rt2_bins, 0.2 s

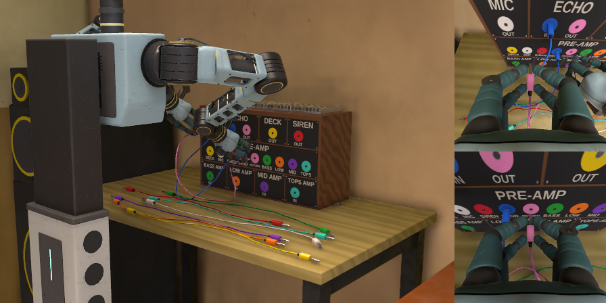R 544 -32 157, 82 0 -57, 0 -100 0, 6, tips 18 -11 131, 19 11 131, -19 13 131, -19 -13 132. L 468 113 241, 76 -1 -65, 1 -100 2, 5, tips 19 11 131, 19 -11 131, -19 -13 132, -19 13 132. Base. Camera -915 -1268 511, 73 66 -18, 67 -75 0

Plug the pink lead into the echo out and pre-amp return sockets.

0 132 128 127 128 128 128 240 128 128 128 128 128 128 128 127 127 128 129 128 128 128 128 128 128 128 242 128 128 128 128 128 128 128 128 128 128 127 127 128 128 128
